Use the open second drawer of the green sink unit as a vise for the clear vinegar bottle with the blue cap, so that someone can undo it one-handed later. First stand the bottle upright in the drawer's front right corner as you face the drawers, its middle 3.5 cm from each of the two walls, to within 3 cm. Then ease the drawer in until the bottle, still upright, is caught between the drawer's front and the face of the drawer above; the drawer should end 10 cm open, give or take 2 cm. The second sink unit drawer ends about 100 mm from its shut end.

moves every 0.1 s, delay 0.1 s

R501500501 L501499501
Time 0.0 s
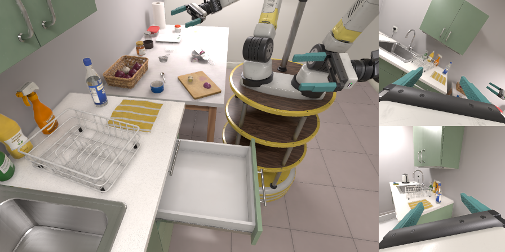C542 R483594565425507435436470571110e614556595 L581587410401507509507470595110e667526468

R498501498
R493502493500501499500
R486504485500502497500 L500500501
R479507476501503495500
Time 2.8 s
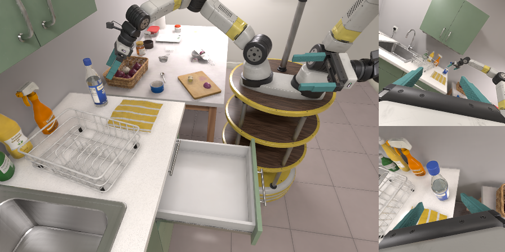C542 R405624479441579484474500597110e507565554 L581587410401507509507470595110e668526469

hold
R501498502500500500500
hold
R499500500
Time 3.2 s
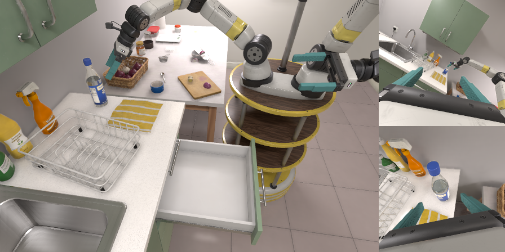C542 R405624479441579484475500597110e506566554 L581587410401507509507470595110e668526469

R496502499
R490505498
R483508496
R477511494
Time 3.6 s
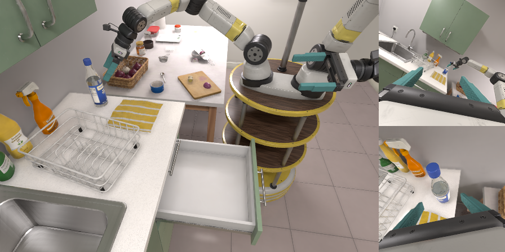C542 R401626478441579484475500597110e504568552 L581587410401507509507470595110e668526469

R474513493
R474514494500500501487
R479511495
R484507496500500501480
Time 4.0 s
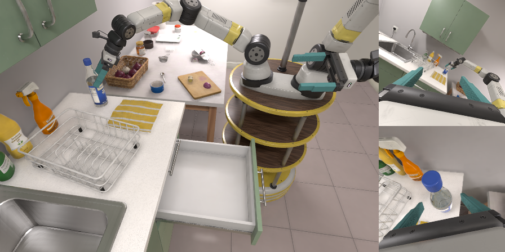C542 R389632475441579484474500597110e497577545 L581587410401507509507470595110e668526469

R489504497
R493503498
R497501499
hold
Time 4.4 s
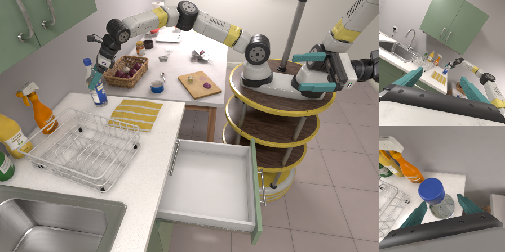C542 R384635473441579484474500597090e494583540 L581587410401507509507470595110e668526469

hold
R501498501500500500460
R501498501500500500460
R502498501500500500460
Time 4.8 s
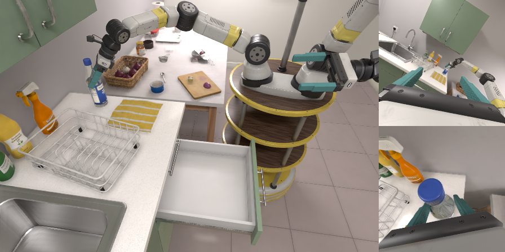C542 R384635474441579484474500597065e493583540 L581587410401507509507470595110e668526469

R502498501500500500490
R501498501500500500490
R501498501500500500490
hold
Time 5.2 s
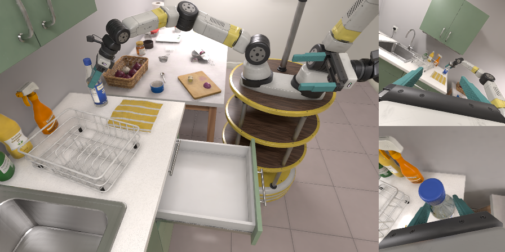C542 R384635474441579484474500597065e493583540 L581587410401507509507470595110e668526469

hold
hold
hold
hold
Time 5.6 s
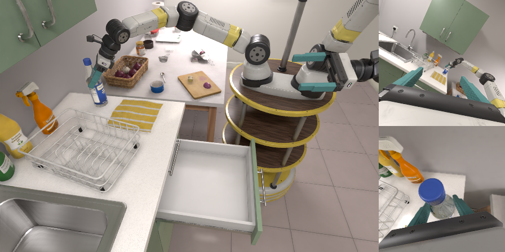C542 R384635474441579484474500597065e493583540 L581587410401507509507470595110e668526469

hold
R503497501
R503496501
hold
